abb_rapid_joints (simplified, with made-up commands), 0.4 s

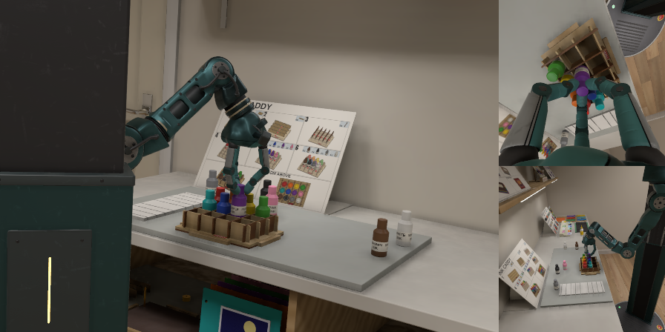R joints 69 15 115 -25 -98 -149, 183 -389 120, 1 1 -100, 36 93 1, 12, tips 0 -14 151, 13 8 151, -13 7 151. Torso joints 735. Base. Camera -1110 10 405, 94 -30 -17, -29 -95 7
MoveAbsJ [69.0,15.5,114.7,-24.9,-97.7,-148.6], v10, fine, tool0;
g_MoveTo 12.4;
Set_thumb [0.0,-13.7,151.2];
Set_index [13.1,7.5,151.5];
Set_middle [-12.8,7.4,151.3];
Set_torso [735.1];
Set_base [0.0,0.0,0.0];

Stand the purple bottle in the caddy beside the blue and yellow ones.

MoveAbsJ [68.9,13.4,112.0,-24.8,-93.3,-146.5], v60, fine, tool0;
g_MoveTo 29.0;
Set_thumb [0.0,15.3,131.0];
Set_index [-22.9,-13.9,118.7];
Set_middle [22.6,-13.3,118.8];
Set_base [0.3,0.0,0.0];
